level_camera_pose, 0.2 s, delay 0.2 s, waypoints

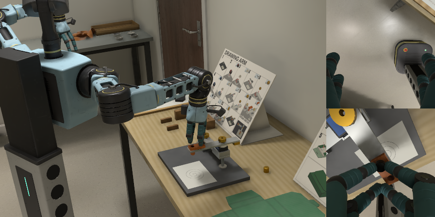R 58 688 1282, -9 100 2, -23 0 -97, 9, tips 17 -12 130, 19 13 131, -19 6 130, -19 -4 130. L -526 540 2043, 0 100 0, 77 0 -64, 112, tips 19 66 131, 19 -66 131, -19 -66 131, -19 66 131. Base. Camera 830, -3 40 91, 100 8 0
R514672571491600502477500403009t500500500i500500500m500500500r500500500 L368635761500600500577500436112t500500500i500500500m500500500r500500500 B500500500

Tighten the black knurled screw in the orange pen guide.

R514672570491600502477500403014t500496500i500504500m500503500r500496500
